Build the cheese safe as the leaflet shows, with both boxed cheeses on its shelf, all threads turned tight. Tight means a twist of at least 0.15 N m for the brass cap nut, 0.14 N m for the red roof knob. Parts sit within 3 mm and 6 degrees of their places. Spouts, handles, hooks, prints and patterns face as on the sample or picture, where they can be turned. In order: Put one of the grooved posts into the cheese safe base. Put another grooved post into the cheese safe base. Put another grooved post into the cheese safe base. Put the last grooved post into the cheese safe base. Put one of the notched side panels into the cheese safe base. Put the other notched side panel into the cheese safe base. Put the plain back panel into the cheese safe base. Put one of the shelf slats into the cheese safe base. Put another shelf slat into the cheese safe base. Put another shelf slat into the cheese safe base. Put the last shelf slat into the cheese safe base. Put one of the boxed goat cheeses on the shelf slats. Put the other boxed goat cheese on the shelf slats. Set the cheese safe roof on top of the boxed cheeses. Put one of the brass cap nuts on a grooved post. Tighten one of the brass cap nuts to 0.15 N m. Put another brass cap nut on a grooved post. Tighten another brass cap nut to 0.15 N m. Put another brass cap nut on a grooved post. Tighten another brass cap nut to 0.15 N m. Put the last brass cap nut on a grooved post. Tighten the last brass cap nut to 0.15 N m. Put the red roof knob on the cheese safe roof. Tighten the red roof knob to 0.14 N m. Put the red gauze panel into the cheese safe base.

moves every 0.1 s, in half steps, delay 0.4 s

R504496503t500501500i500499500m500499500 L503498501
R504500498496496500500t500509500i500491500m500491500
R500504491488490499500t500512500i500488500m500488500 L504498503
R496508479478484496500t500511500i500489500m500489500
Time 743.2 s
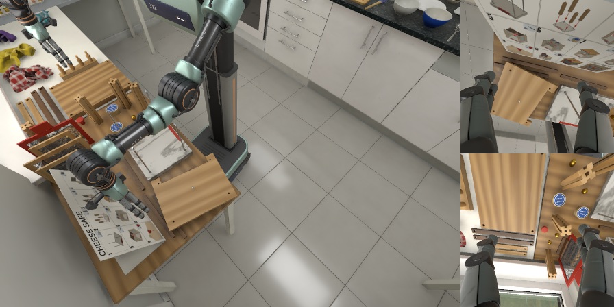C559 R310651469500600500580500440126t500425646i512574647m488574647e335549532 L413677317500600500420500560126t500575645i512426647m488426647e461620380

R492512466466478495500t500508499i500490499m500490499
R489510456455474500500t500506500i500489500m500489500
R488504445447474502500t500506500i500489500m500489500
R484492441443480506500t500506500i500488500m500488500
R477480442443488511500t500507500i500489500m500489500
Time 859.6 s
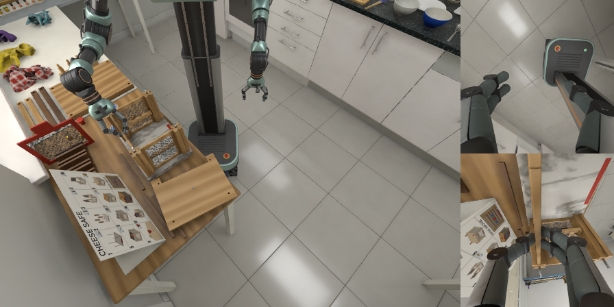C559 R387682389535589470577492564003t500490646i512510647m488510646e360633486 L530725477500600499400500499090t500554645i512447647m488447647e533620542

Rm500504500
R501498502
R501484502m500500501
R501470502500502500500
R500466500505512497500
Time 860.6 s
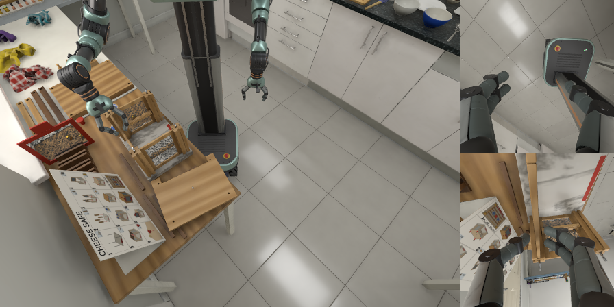C559 R387677390534589470579490561022t500480646i512519647m488519647e358632486 L530725477500600499400500499090t500554645i512447647m488447647e533620542

R492494497523552493500
R490494498521552494500
R490494498520552495500
R489494496520552495500
R489496496520554495500
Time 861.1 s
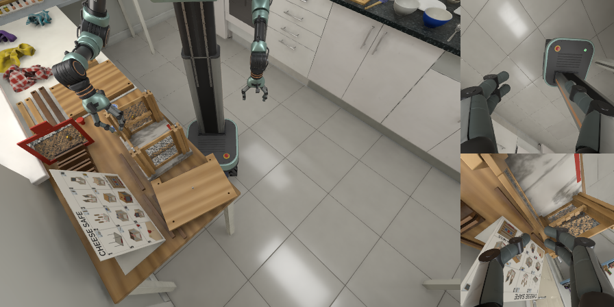C559 R385674389528593475595476518022t500480646i512519647m488519647e359632481 L530725477500600499400500499090t500554645i512447647m488447647e533620542

R489496496519554497500
R492496497517550498500
R493496499514546497500
R495496498511534499500
R496498500509522500500
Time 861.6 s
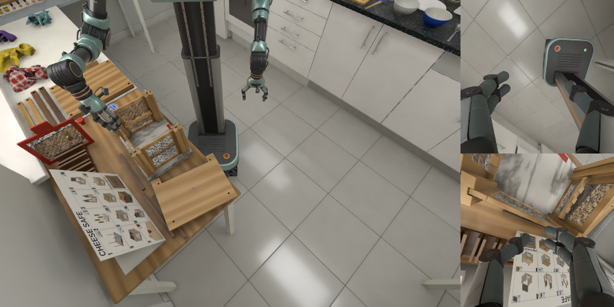C559 R382673388523595481589472465022t500480646i512519647m488519647e361633477 L530725477500600499400500499090t500554645i512447647m488447647e533620542

R498498501504512500500
hold
hold
hold
B504505497
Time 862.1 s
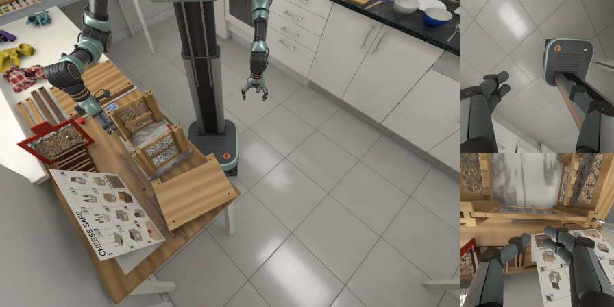C559 R380672387518597486570477432022t500480646i512519647m488519647e363633473 L530725477500600499400500499090t500554645i512447647m488447647e533620542

B512514489
B521524480
B530532473
B536539469
B540543465
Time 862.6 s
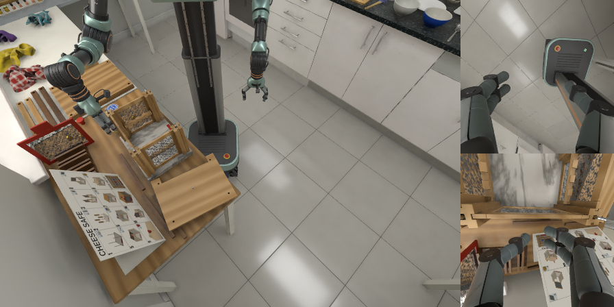C559 R379672388518597485568477431022t500480646i512519647m488519647e364633473 L531725476500600499400500500090t500554645i512447647m488447647e534620541

B540544464
B538540467
B533535471
B526528476
B516518485
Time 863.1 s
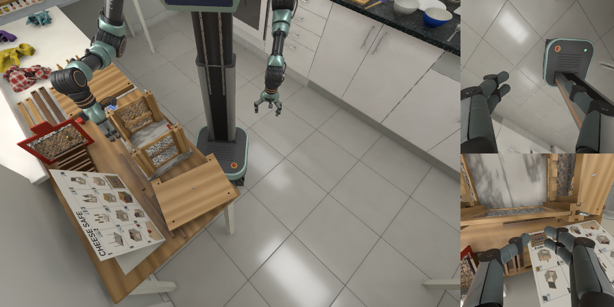C559 R387672378516597484560478423022t500480646i512519647m488519647e379633465 L547725448499600499401499511090t500554645i512447647m488447647e555620516

B507508493
hold
hold
hold
hold
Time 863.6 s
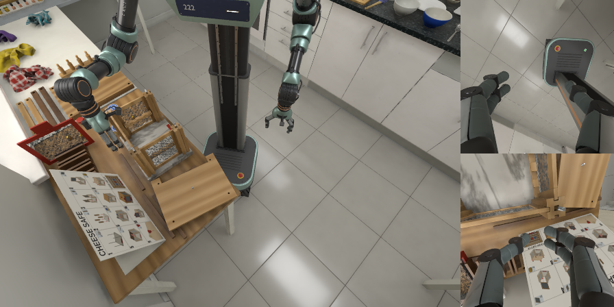C559 R392672369514598483553478418022t500480646i512519647m488519647e392633457 L557725426499600500402499520090t500554645i512447647m488447647e573620489

hold
hold
hold
hold
hold
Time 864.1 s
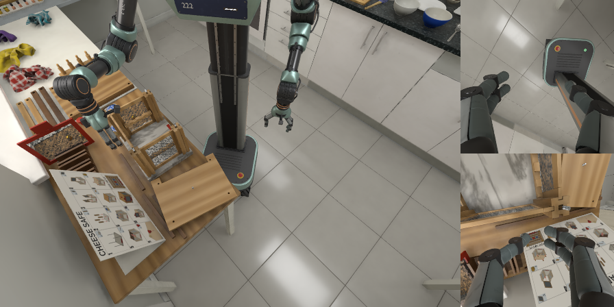C559 R390672371514597482553477418022t500480646i512519647m488519647e392633457 L556725427500600499402500520090t500554645i512447647m488447647e573620489

R489498501502508499500
R479500497506520499500
R472518494510534497500
R470538495512546496500
R477554498513552498500
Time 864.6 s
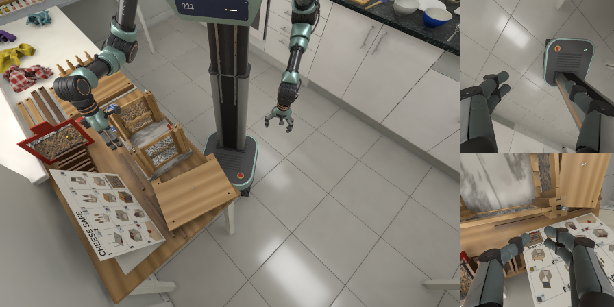C559 R391672370514597482552477418022t500480646i512519647m488519647e393633457 L557725427500600500402500520090t500554645i512447647m488447647e573620489

R486566498513558500500
R494570501513558500500
R498570501512558501500
R500570500512560501500
R502570499512560501500
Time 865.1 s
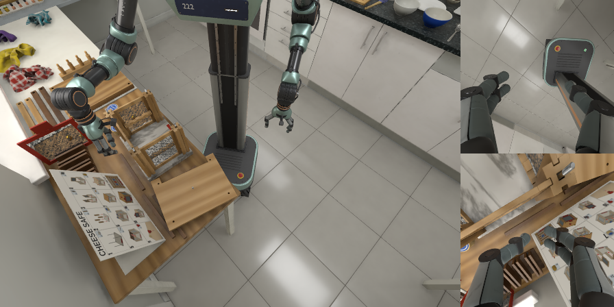C559 R383682369511599488516486402022t500480646i512519647m488519647e393633454 L557725427500600500402500520090t500554645i512447647m488447647e573620489

R500570500511560504500
R500568500509558504500
R501564502509554504500
R503558501507550505500
R501542502504536504500
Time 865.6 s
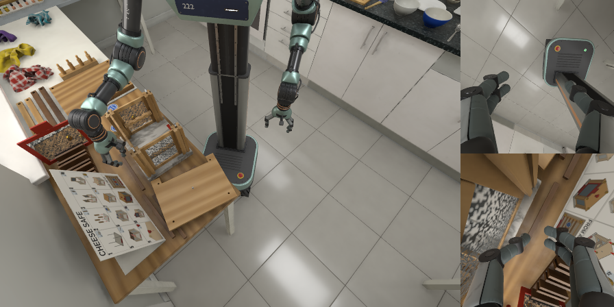C559 R383702369506600495461498408022t500480646i512519647m488519647e401636448 L557725427499600500402500520090t500554645i512447647m488447647e573620489

R501526502504522503500
R501512502501512502500
hold
hold
hold
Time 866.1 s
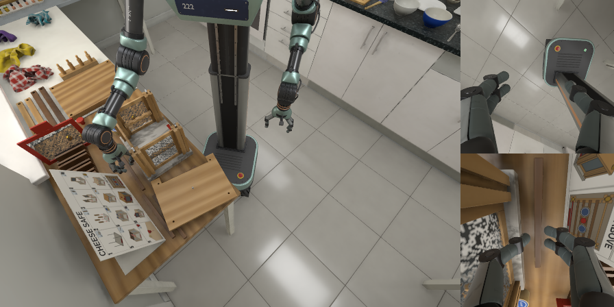C559 R383717369502600501425502433022t500480646i512519647m488519647e406636441 L557725427499600500402500520090t500554645i512447647m488447647e573620489

R498512501
R497526499
R499534498
R500536500
R501528502
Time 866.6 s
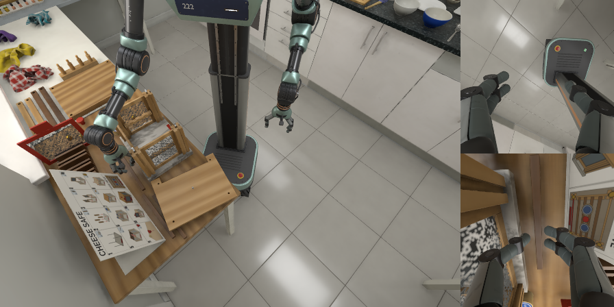C559 R383719369501600501423502436022t500480646i512519647m488519647e407635440 L557725427499600500402500520090t500554645i512447647m488447647e573620489

R499516503
R499506503
hold
R501500502
hold
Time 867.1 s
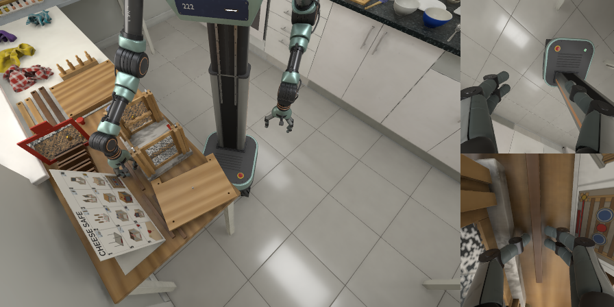C559 R383728369501600501423502436022t500480646i512519647m488519647e407634435 L557725427499600500402500520090t500554645i512447647m488447647e573620489

hold
R501498502m500501500
hold
Rt500505500i500495500m500495500
hold
Rt500505500i500495500m500494500
Rt500505500i500495500m500494500
Rt500501500i500495500m500499500
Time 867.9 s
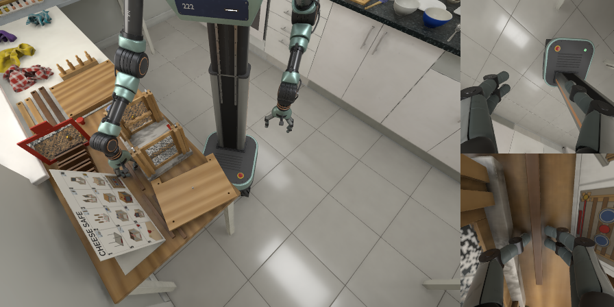C559 R382728369501600501423502436022t500480646i512519647m488519647e407634434 L557725427499600500402500520090t500554645i512447647m488447647e573620489

R501502502t500503499i500498499m500497499
Rt500507497i500496498m500495498
Rt500510495i500494497m500493497
R501502502t500510496
Rm500493497
R501502502i500493498
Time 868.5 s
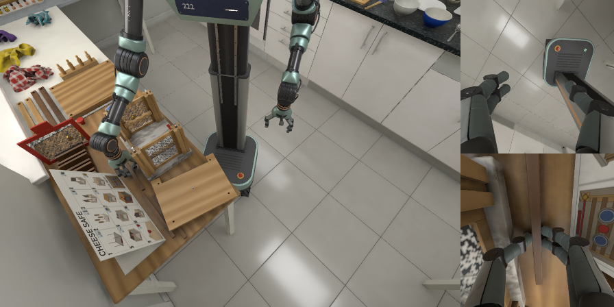C559 R382728369501600501423501436012t500484646i512514647m488513647e407633434 L557725427499600500402500520090t500554645i512447647m488447647e573620489

hold
hold
R502504504
hold
hold
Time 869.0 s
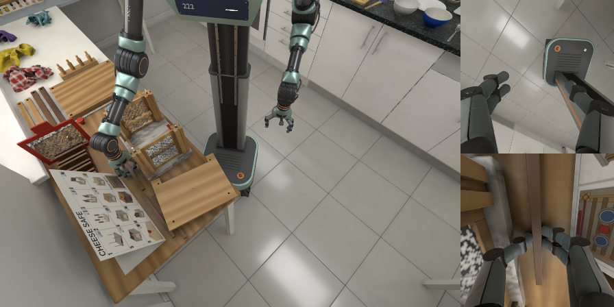C559 R382728369501600501423501436011t500485645i512513646m488513646e407633434 L557725427499600500402500520090t500554645i512447647m488447647e573620489

R498484496500500500500
R495464491497498504500
R486440478494496510500
R480420470492494515500
R481404467488496517500
R484398472487496518500
R487396484488498520500
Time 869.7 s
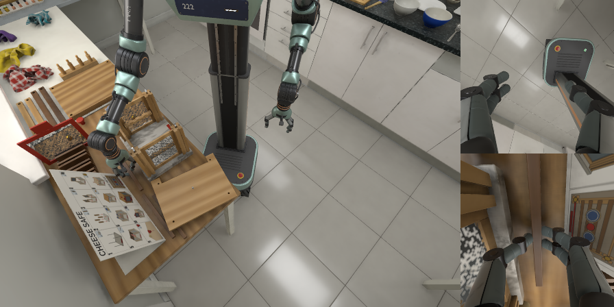C559 R381723367499600499424499435011t500485645i512513647m488513646e407634436 L557725426500600500402500520090t500554645i512447647m488447647e573620489

R492392493488500520500
R500390509488502517500
R508392525488502515500
R517400543488504513500
R527414558491504509500
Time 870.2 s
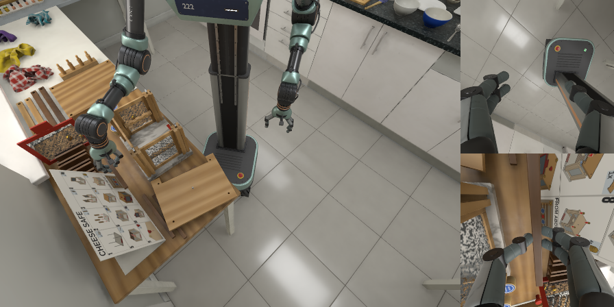C559 R376697359482598488428479434011t500485645i512513647m488513646e407636442 L557725427500600500402500520090t500554645i512447647m488447647e573620489

R537432573495504503500
R547448584
R550470591500502496500
R553488592501500493500
R548516581503500492500
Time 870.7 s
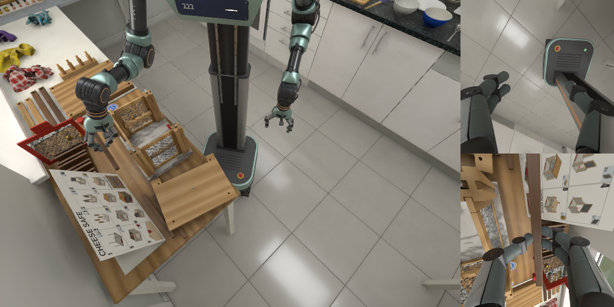C559 R381670369470593479430464439011t500485645i512513647m488513646e408639455 L557725427500600500402500520090t500554645i512447647m488447647e573620489

R539538568504500494500
R523544542
R510540520
R502524504502500499500
hold
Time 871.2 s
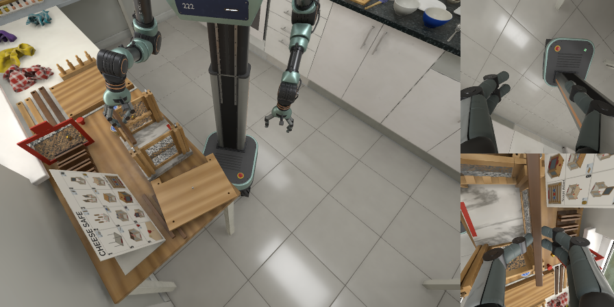C559 R394667392474594479427467440011t500485645i512513647m488513646e412639477 L557725427499600500402500520090t500554645i512447647m488447647e573620489

hold
hold
R501498502
hold
R500506500499500498500
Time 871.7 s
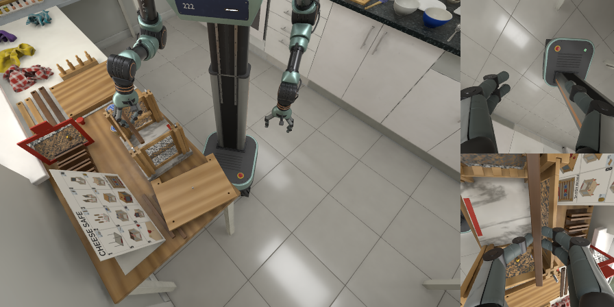C559 R396674396475595480427468439011t500485645i512513647m488513646e417639484 L557725427499600500402500520090t500554645i512447647m488447647e573620489

R497518499496500497500
R498530501496500497500
R500538500
R501540502
R501542502
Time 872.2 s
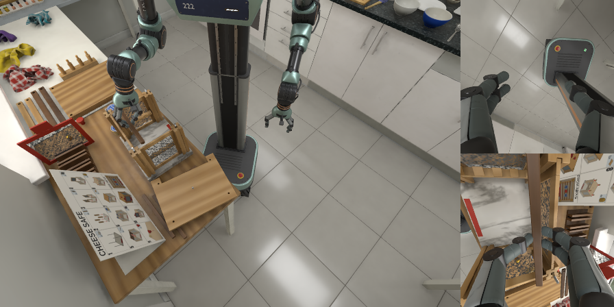C559 R396675396476595480427469439011t500485645i512513647m488513646e416639485 L557725427499600500402500520090t500554645i512447647m488447647e573620489

R500542500
R500544500
R500542500
R500542500
R500534500
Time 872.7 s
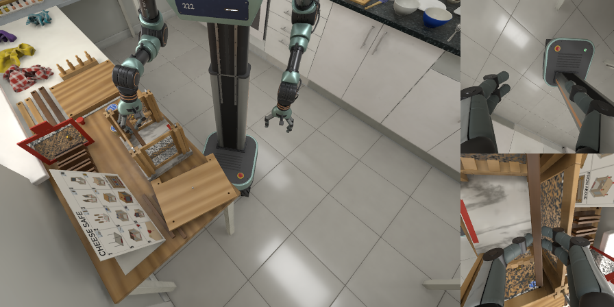C559 R396686396477595479427469440011t500485645i512513647m488513646e418638487 L557725427499600500402500520090t500554645i512447647m488447647e573620489

R500522500
R500514500i500492497m500494499
R501510502
R500510500
R500510500
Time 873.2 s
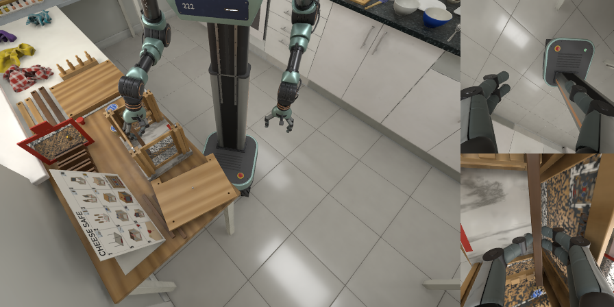C559 R396697396477595479427469440011t500485645i512513647m488513646e421639487 L557725427499600500402500520090t500554645i512447647m488447647e573620489

R500506500
hold
hold
hold
hold
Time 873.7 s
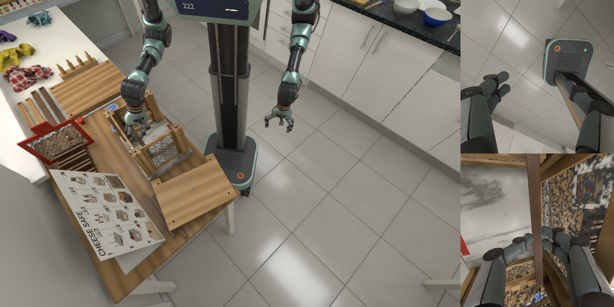C559 R396700396477595478427468440011t500486645i512513647m488513647e422639487 L557725427499600500402500520090t500554645i512447647m488447647e573620489

R500502500
hold
hold
R498500501t500506498i500494498m500495498
R498498501t500502499i500498499m500498499
Rt500499500i500501500m500501500
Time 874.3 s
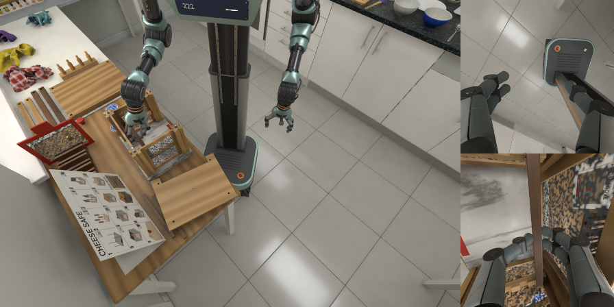C559 R396701396477595478427468440011t500486645i512513647m488513647e422639487 L557725427499600500402500520090t500554645i512447647m488447647e573620489

Rt500498500i500502500m500502500
Rt500497500i500503500m500503500
Ri500503500m500503500
Rm500503500
hold
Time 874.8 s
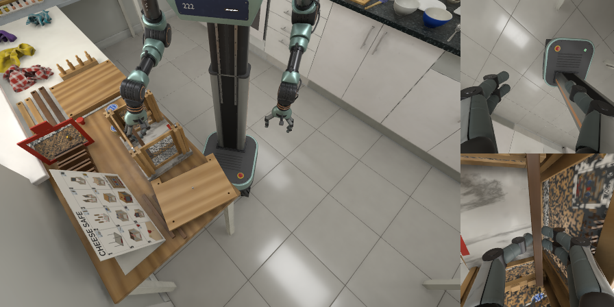C559 R396700396477595479427468440013t500484645i512515647m488514647e422639487 L557725427499600500402500520090t500554645i512447647m488447647e573620489

R501498502t500498500i500502500m500502500
R504484504m500501499
R508466507
R508442507501500497500
R505420506500502496500
R503406505501504493500
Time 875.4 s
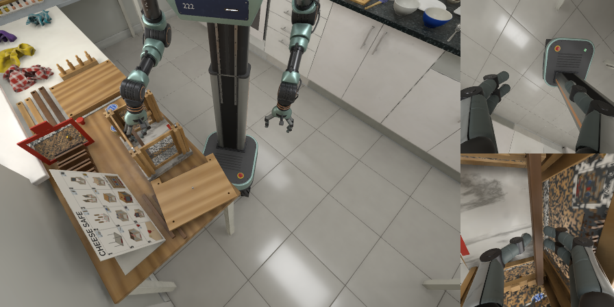C559 R396700396477595478427468440020t500481646i512518647m488518647e422639487 L557725427499600500402500520090t500554645i512447647m488447647e573620489

R501400502502504490500
R492398497502504490500
R481402494502504490500
R467414488502504490500
R454430481503504492500
